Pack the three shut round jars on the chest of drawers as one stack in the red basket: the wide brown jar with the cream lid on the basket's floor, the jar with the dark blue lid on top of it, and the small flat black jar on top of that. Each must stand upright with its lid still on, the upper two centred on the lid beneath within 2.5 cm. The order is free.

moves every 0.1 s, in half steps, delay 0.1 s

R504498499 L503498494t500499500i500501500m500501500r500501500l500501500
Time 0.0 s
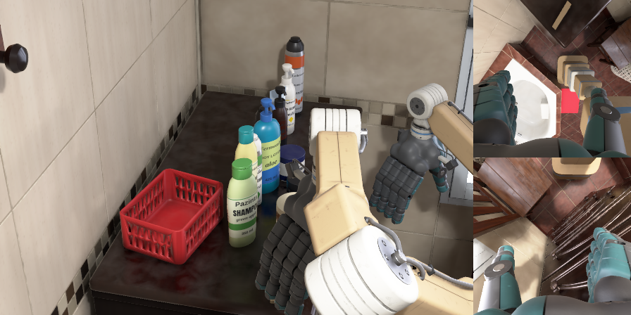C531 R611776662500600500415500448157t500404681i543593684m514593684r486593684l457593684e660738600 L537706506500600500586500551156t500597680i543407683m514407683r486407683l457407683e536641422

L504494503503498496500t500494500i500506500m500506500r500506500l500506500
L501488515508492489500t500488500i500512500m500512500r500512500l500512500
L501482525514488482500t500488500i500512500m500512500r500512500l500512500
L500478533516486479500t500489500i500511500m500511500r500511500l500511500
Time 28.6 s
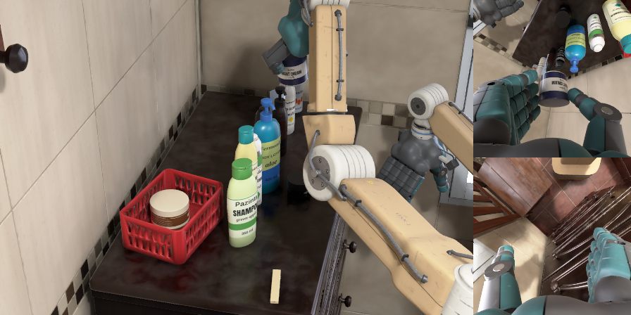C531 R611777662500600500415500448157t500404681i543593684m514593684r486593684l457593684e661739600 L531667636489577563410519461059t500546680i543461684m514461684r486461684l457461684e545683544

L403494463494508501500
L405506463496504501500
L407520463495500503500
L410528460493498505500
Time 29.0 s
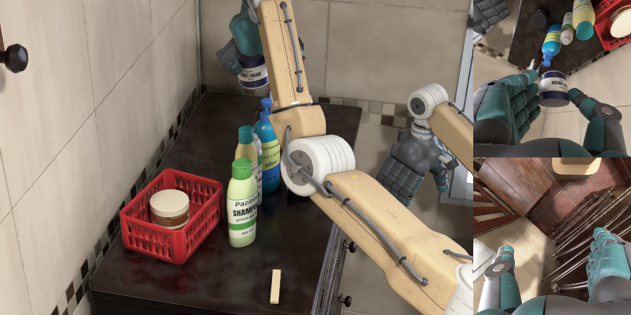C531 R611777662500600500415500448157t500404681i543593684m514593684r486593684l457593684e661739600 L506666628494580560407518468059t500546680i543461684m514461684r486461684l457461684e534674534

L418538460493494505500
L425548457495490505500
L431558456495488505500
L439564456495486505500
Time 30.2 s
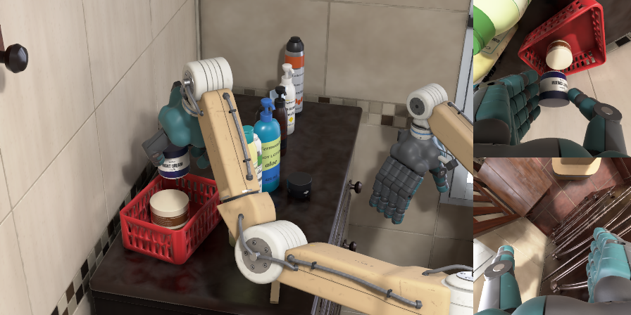C531 R611777662500600500415500448157t500404681i543593684m514593684r486593684l457593684e661739600 L470706605473583548416505446059t500546680i543461684m514461684r486461684l457461684e517708517

L500536490498498500500
L502526492
L505512497500498500500
L505500497
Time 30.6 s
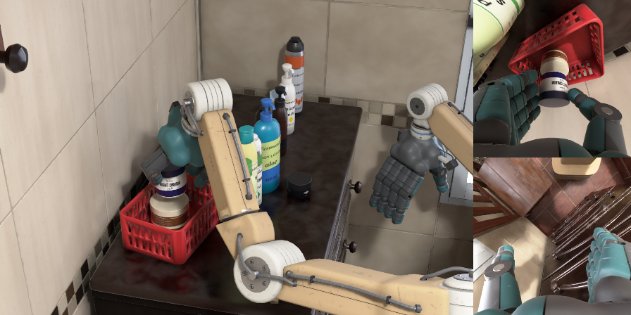C531 R611777662500600500415500448157t500404681i543593684m514593684r486593684l457593684e661739600 L469716602472584547418504443059t500546680i543461684m514461684r486461684l457461684e516715514

hold
hold
hold
hold
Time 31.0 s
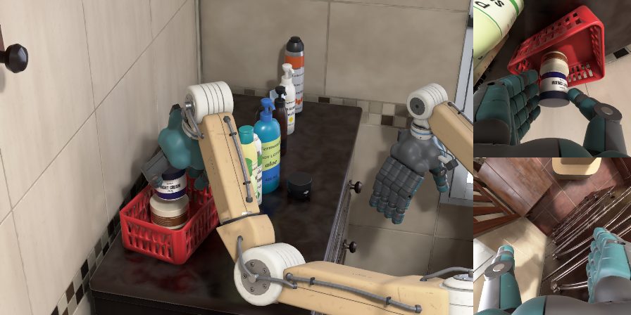C531 R611777662500600500415500448157t500404681i543593684m514593684r486593684l457593684e661739600 L469716602472584547418504443059t500546680i543461684m514461684r486461684l457461684e516715514

L504496499
L504500499
L504504501
L504506501
L504506501
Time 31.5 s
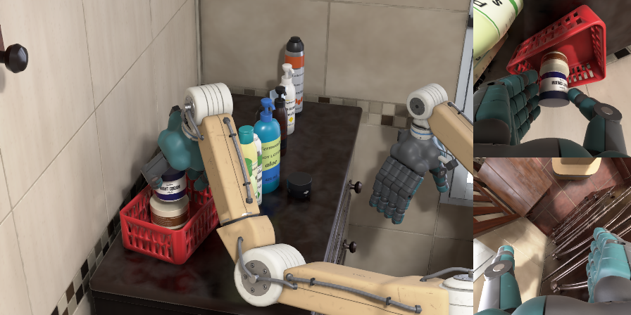C531 R611777662500600500415500448157t500404681i543593684m514593684r486593684l457593684e661739600 L469718603472584547418504443059t500546680i543461684m514461684r486461684l457461684e516716514

L504506499502500502500
L504506499
L505506497
L505504497
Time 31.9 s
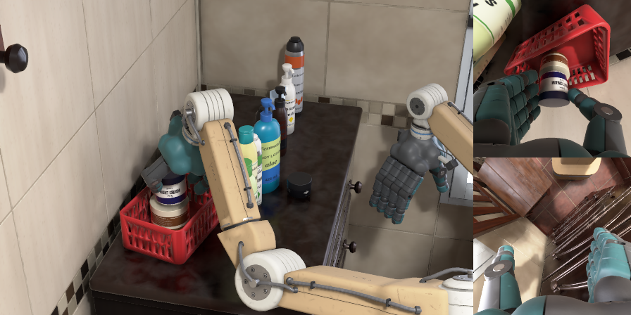C531 R611777662500600500415500448157t500404681i543593684m514593684r486593684l457593684e661739600 L468720603471583547418503443059t500546680i543461684m514461684r486461684l457461684e517719513

L504506499
L504506499
L505506497
L507506497
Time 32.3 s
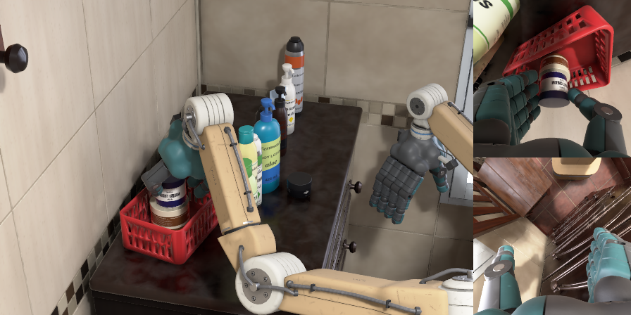C531 R611777662500600500415500448157t500404681i543593684m514593684r486593684l457593684e661739600 L468722603471583547418503443059t500546680i543461684m514461684r486461684l457461684e517720513

L505496497r500509498
hold
hold
hold
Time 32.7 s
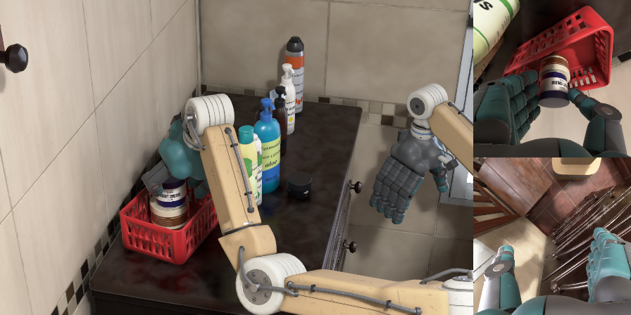C531 R611777662500600500415500448157t500404681i543593684m514593684r486593684l457593684e661739600 L469722603471583547418503443059t500546680i543461684m514461684r486461684l457461684e517720513

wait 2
Lt500483497
Lt500492499i500504499m500504499r500504499l500504499
Lt500501500i500499500m500499500r500499500l500499500
hold
Lt500501500i500498500m500498500r500498500l500498500
Lt500502500i500498500m500498500r500498500l500498500
Lt500503500i500497500m500497500r500496500l500497500
Lt500510500i500490500m500490500r500488500l500490500
L504496499t500512500i500489500m500489500r500486500l500489500
Lt500508500r500490500
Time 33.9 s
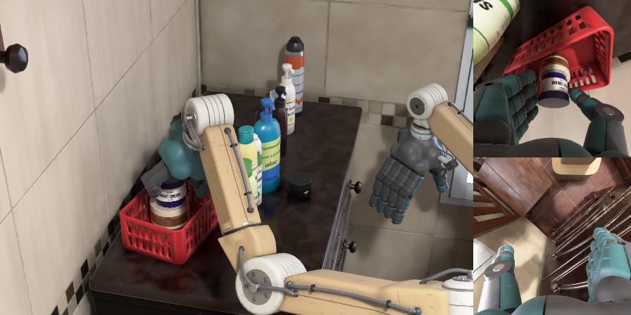C531 R611777662500600500415500448157t500404681i543593684m514593684r486593684l457593684e661739600 L469722603471583547418503443072t500552680i543454684m514454684r486454684l457454684e517720513

Lt500502500r500495500
hold
Lr500499500
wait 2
L505476497
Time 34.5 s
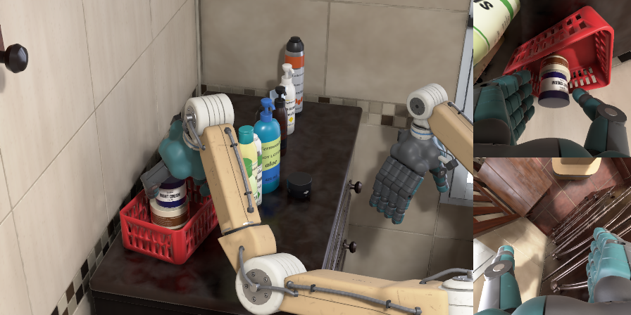C531 R611777662500600500415500448157t500404681i543593684m514593684r486593684l457593684e661739600 L469722603471583547418503443083t500557680i543447684m514447684r486447684l457447684e517720513

L505454495
L507432495
L509420498
L515408509504498499500
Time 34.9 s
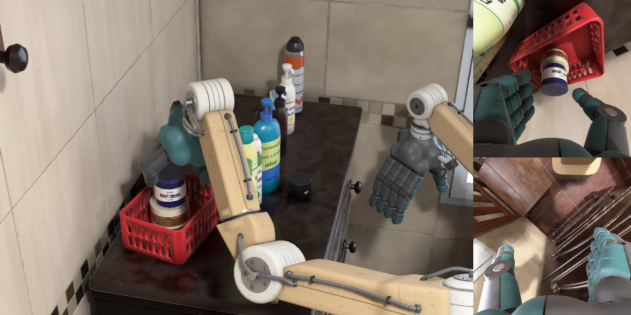C531 R611777662500600500415500448157t500404681i543593684m514593684r486593684l457593684e661739600 L469710603471583547418503443083t500557680i543447684m514447684r486447684l457447684e516711516

R505498497 L523402519508496500500
L533402527512494500500
L545408531514492501500
L557416534516492501500
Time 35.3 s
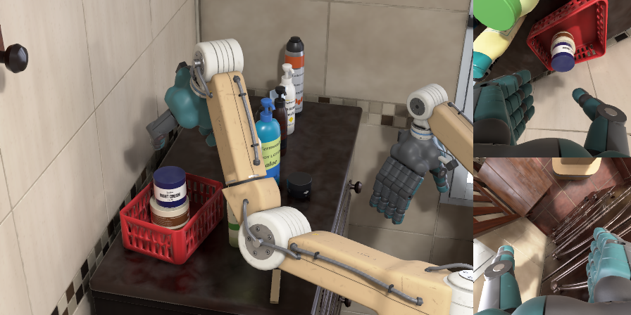C531 R611777662500600500415500448157t500404681i543593684m514593684r486593684l457593684e661739600 L475689609469579553420509440083t500557680i543447684m514447684r486447684l457447684e519699522

L566426537516492501500
L578442538516490503500
L588456540516490503500
L594474539514492503500
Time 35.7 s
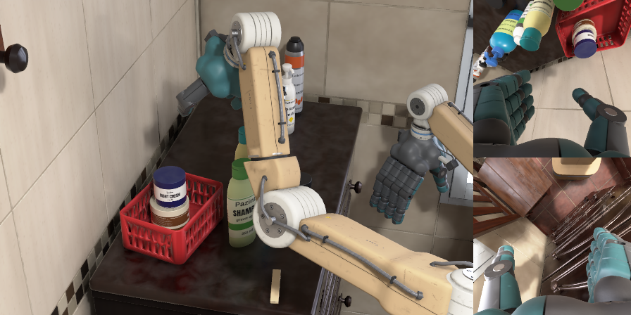C531 R611777662500600500415500448157t500404681i543593684m514593684r486593684l457593684e661739600 L489677616465573559424514437083t500556680i543447684m514447684r486447684l457447684e524696528

L597488537512492502500
L597504537511492504500
L597518535509492504500
L592534532506490501500
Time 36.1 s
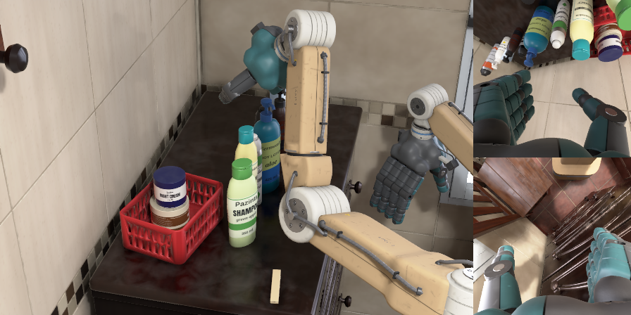C531 R611777662500600500415500448157t500404681i543593684m514593684r486593684l457593684e661739600 L510676625459567562428519433083t500556680i543447684m514447684r486447684l457447684e536702538

L588542531504490501500
L580554528502492498500
L573564522498492498500
L562574514495492495500
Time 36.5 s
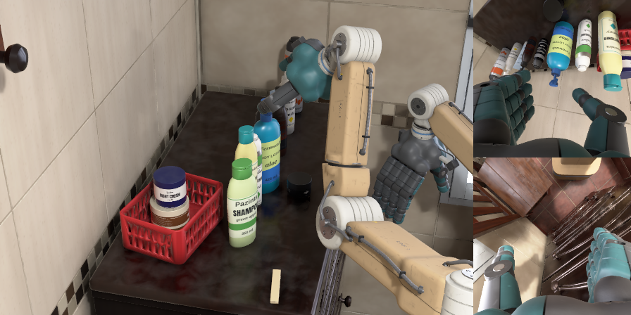C531 R611777662500600500415500448157t500404681i543593684m514593684r486593684l457593684e661739600 L529687633455565561433521428083t500556680i543447684m514447684r486447684l457447684e553713547

L556578507491492492500
L543582498488492489500
L534580492484492489500
L523574488484494489500
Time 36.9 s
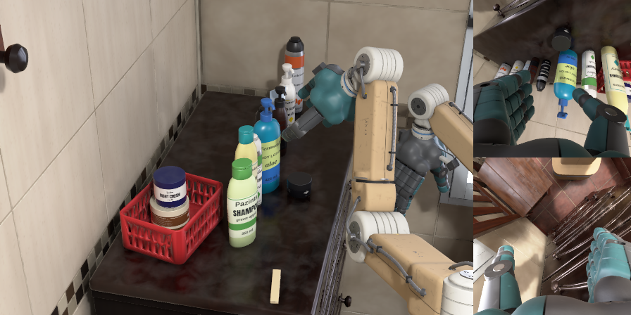C531 R611777662500600500415500448157t500404681i543593684m514593684r486593684l457593684e661739600 L541708634456574551440518422083t500556680i543447684m514447684r486447684l457447684e569725548

L515568487486496489500
L508558489488496489500
L504550493491496492500
L499540496493498495500
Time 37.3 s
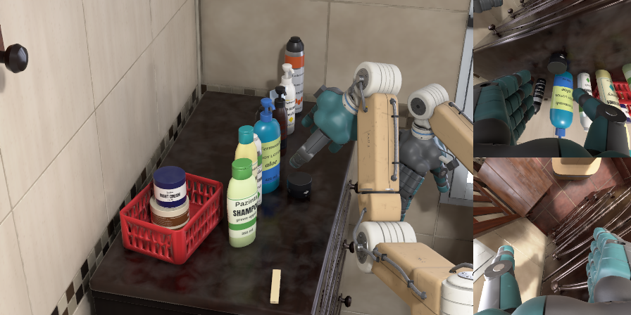C531 R611777662500600500415500448157t500404681i543593684m514593684r486593684l457593684e661739600 L543722633459581543444515418083t500556680i543447684m514447684r486447684l457447684e572730547

L496532497
L496516497
hold
hold
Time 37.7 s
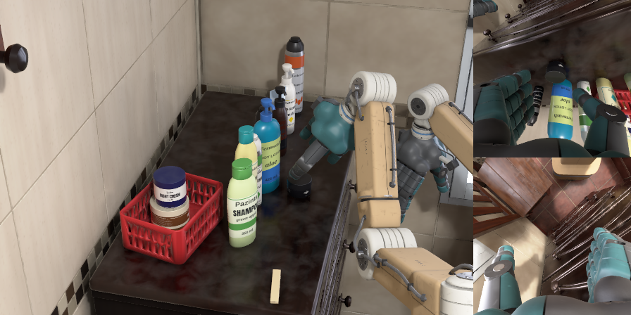C531 R611777662500600500415500448157t500404681i543593684m514593684r486593684l457593684e661739600 L543727634460582541445514418083t500556680i543447684m514447684r486447684l457447684e572732546

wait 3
L497498493
L495498493
L495498493
hold
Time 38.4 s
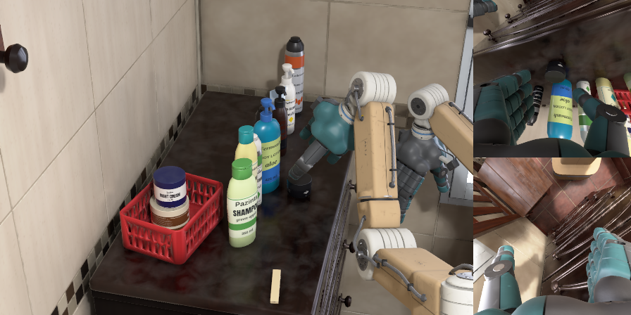C531 R611777662500600500415500448157t500404681i543593684m514593684r486593684l457593684e661739600 L542727633460582541445514418083t500556680i543447684m514447684r486447684l457447684e571732546

hold
L498498500
L491508515498502498500
L486518528497504493500r500501500
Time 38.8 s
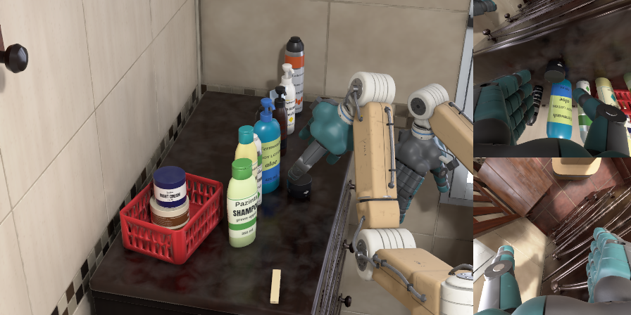C531 R611777662500600500415500448157t500404681i543593684m514593684r486593684l457593684e661739600 L542728634461582541444514418083t500556680i543447684m514447684r486447684l457447684e570731546

L482522529492506488500r500501500
L484520517489506486500r500501500
L494510487487504485500r500501500
L505508462487504485500r500501500
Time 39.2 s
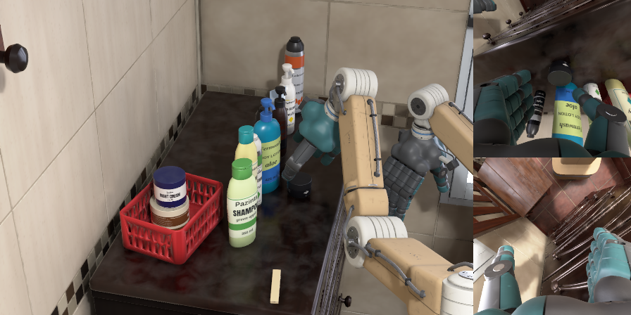C531 R611777662500600500415500448157t500404681i543593684m514593684r486593684l457593684e661739600 L538733640469588535443512419083t500556680i543447684m514447684r486447684l457447684e565723548

L503520472492502490500r500501500
L496536491497500495500r500501500
L494538501r500501500
L495530503r500501500
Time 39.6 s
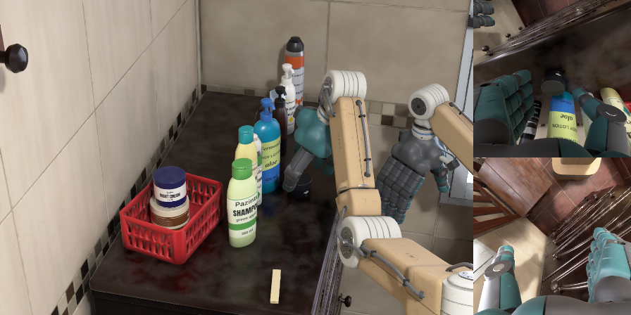C531 R611777662500600500415500448157t500404681i543593684m514593684r486593684l457593684e661739600 L539739636475592530443511419083t500556680i543447684m514447684r486447684l457447684e563726546

L496516499r500501500
L499502496r500501500
Lr500501500
Lt500497500i500503500m500503500r500503500l500503500
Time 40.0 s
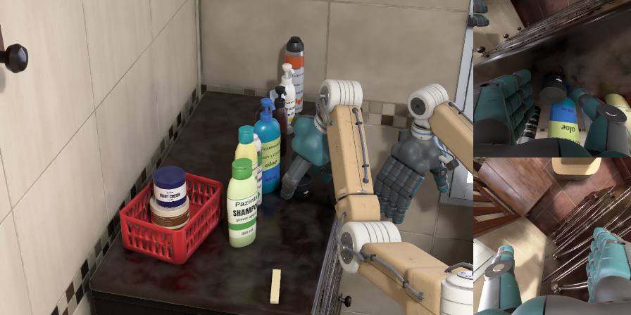C531 R611777662500600500415500448157t500404681i543593684m514593684r486593684l457593684e661739600 L538743637475592530443511419083t500556680i543447684m514447684r486447684l457447684e564727546

Lt500491500i500508500m500508500r500508500l500508500
Lt500488500i500512500m500512500r500512500l500512500
Lt500488500i500512500m500512500r500512500l500512500
Lt500488500i500512500m500512500r500512500l500512500
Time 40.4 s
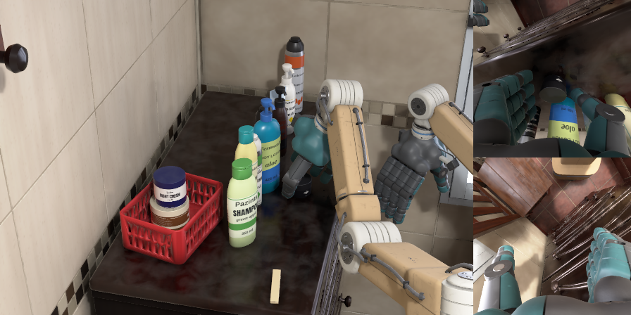C531 R611777662500600500415500448157t500404681i543593684m514593684r486593684l457593684e661739600 L538743637475592530443511419072t500551680i543453684m514453684r486453684l457453684e564727546

Lt500488500i500512500m500512500r500512500l500512500
Lt500488500i500511500m500511500r500511500l500511500
Lt500501500i500506500m500501500r500506500l500506500
Lt500499499i500501499m500501499r500501499l500501499
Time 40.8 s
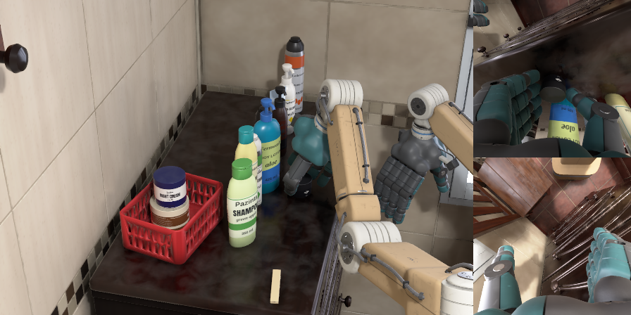C531 R611777662500600500415500448157t500404681i543593684m514593684r486593684l457593684e661739600 L538742637475592531443512419049t500542681i543467684m514467684r486467684l457467684e564727546

Lt500492498i500503499m500503499r500503499l500503499
Lt500483496i500506498m500505498r500505498l500506498
Lt500479495i500508498m500508498r500508498l500508498
hold
Li500508498l500508498
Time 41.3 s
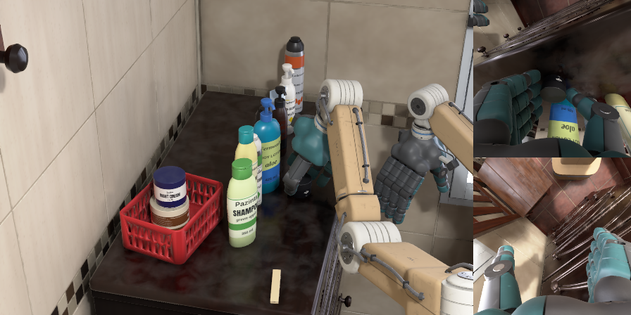C531 R611777662500600500415500448157t500404681i543593684m514593684r486593684l457593684e661739600 L538743637475592530443512419048t500541680i543467684m514467684r486467684l457467684e564727546

hold
Lm500508498
hold
L501492494
L501474494
L503450496
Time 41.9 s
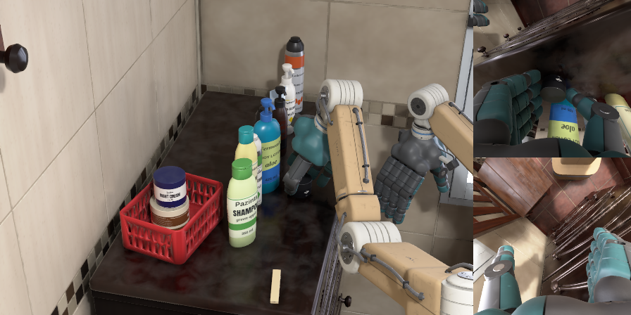C531 R611777662500600500415500448157t500404681i543593684m514593684r486593684l457593684e661739600 L538742637475592530443511419048t500541680i543467684m514467684r486467684l457467684e563726546

L507426504
L515412509502502500500
L520402514
L519398518502502498500
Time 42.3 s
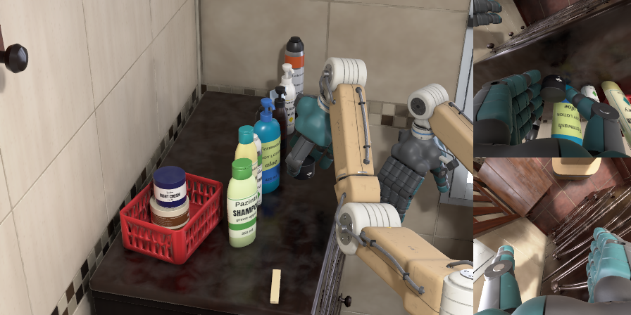C531 R611777662500600500415500448157t500404681i543593684m514593684r486593684l457593684e661739600 L540728638475592531442512419048t500541680i543467684m514467684r486467684l457467684e563717549

L515394517502504498500
L511394514504504499500
L509394506504504499500
L501394496504504501500
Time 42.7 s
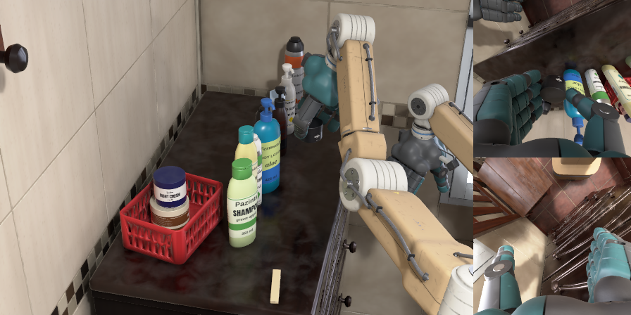C531 R611777662500600500415500448157t500404681i543593684m514593684r486593684l457593684e661739600 L544703644477592533440513421048t500541680i543467684m514467684r486467684l457467684e565688553

L487396483506504501500
L471402472506504501500
L451418460504504501500
L434436452502504500500
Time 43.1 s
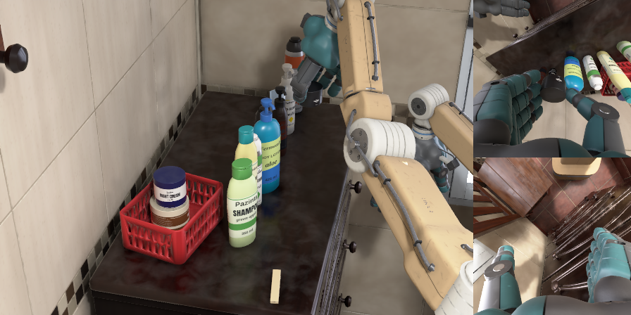C531 R611777662500600500415500448157t500404681i543593684m514593684r486593684l457593684e661739600 L540681641477591536438515423048t500541680i543467684m514467684r486467684l457467684e562670549

L418460449
L410480450500504500500
L407498453
L407508453500502500500
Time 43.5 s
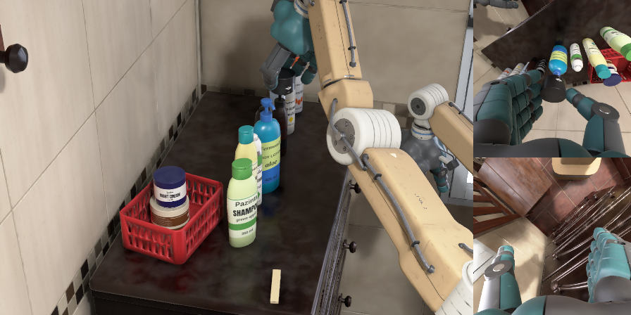C531 R611777662500600500415500448157t500404681i543593684m514593684r486593684l457593684e661739600 L521674632478591537436515425048t500541680i543467684m514467684r486467684l457467684e552666544

L410518452
L412524452498502502500
L414532452
L415538453498502502500
